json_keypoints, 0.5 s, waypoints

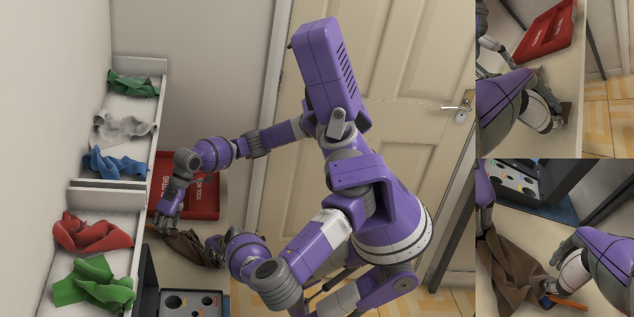R 548 -32 63, 0 0 -100, 49 87 0, 25, tips 15 27 124, 21 66 125, 4 66 125, -13 67 121. L 391 63 16, 0 0 -100, -53 85 0, 6, tips 15 -35 124, 21 -55 125, 4 -57 125, -13 -51 122. Base. Camera 472 1266 1305, -7 -80 -59, -100 1 9
{"right": {"points": [547.8, -31.9, 182.8, 537.0, -51.2, 62.8, 558.8, -12.3, 62.8], "thumb": [15.0, 26.9, 124.2], "index": [21.0, 66.5, 125.1], "middle": [4.2, 66.5, 125.5], "ring": [-12.6, 67.2, 121.4]}, "left": {"points": [391.0, 63.5, 135.9, 384.3, 74.0, 15.8, 398.1, 52.1, 15.9], "thumb": [14.6, -34.7, 123.9], "index": [21.1, -54.8, 125.0], "middle": [3.9, -56.5, 125.0], "ring": [-12.7, -50.7, 121.7]}, "base": [0.0, 0.0, 0.000]}

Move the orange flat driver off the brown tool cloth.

{"right": {"points": [598.2, -73.6, 180.4, 587.9, -93.5, 60.4, 608.4, -54.2, 60.4], "thumb": [15.1, 27.1, 124.2], "index": [21.0, 66.4, 125.1], "middle": [4.2, 66.4, 125.5], "ring": [-12.8, 67.2, 121.1]}, "left": {"points": [391.1, 63.5, 135.1, 384.2, 74.2, 15.0, 398.2, 52.0, 15.1], "thumb": [14.8, -34.4, 124.0], "index": [20.4, -54.8, 124.8], "middle": [3.7, -57.0, 124.9], "ring": [-12.7, -50.8, 121.6]}, "base": [0.0, 0.1, 0.000]}
